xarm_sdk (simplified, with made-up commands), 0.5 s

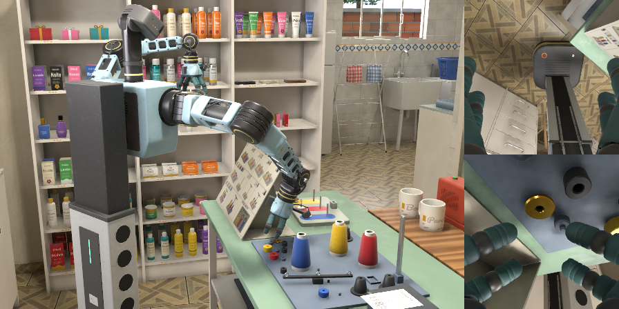R 227 -436 33, -16 30 -94, -89 -46 0, 35, tips 19 -26 110, 19 26 110, -19 25 110, -19 -25 110. L 472 146 417, 0 0 -100, 0 -100 0, 112, tips 19 66 131, 19 -66 131, -19 -66 131, -19 66 131. Base. Camera -1008 -1306 672, 75 62 -24, 64 -77 -1
right.set_servo_cartesian([227.2, -436.4, 32.9, -179.8, 19.9, -62.5])
right.set_gripper_position(268)
right.move_thumb(18.6, -25.7, 110.0)
right.move_index(18.6, 25.7, 110.2)
right.move_middle(-18.6, 25.4, 109.8)
right.move_ring(-18.6, -25.2, 109.8)
left.set_servo_cartesian([471.7, 146.4, 417.4, -179.9, 0.1, 0.0])
left.set_gripper_position(850)
left.move_thumb(18.6, 66.1, 131.0)
left.move_index(18.6, -66.1, 131.0)
left.move_middle(-18.6, -66.1, 131.0)
left.move_ring(-18.6, 66.1, 131.0)
base.move(0.0, 0.0, 0.0)

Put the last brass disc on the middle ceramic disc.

right.set_servo_cartesian([227.8, -435.2, 10.2, -179.9, 20.0, -61.4])
right.set_gripper_position(266)
right.move_thumb(18.6, -25.2, 110.3)
right.move_index(18.6, 26.0, 110.3)
right.move_middle(-18.6, 25.6, 109.9)
right.move_ring(-18.6, -25.4, 109.9)
left.set_servo_cartesian([472.0, 146.2, 417.3, -179.9, 0.1, 0.0])
